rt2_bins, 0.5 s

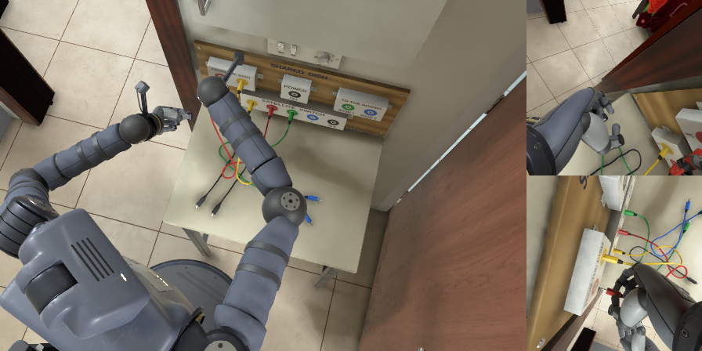R 607 191 192, 24 76 -61, 18 -65 -74, 0, tips 16 38 105, 19 58 107, 7 45 63, -10 43 56, -22 42 51. L 543 239 106, 68 -56 -48, -14 -74 66, 11, tips 17 -29 107, 17 -65 108, 7 -43 74, -10 -40 66, -21 -39 59. Base. Camera 150 -266 1368, 26 17 -95, 54 -84 0

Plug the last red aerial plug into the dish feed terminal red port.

0 131 130 128 127 130 120 255 128 128 128 128 128 128 128 128 128 128 128 128 128 128 128 128 128 128 128 128 128 227 128 128 128 128 128 128 128 128 128 128 128 128 128 128 128 128 128 128
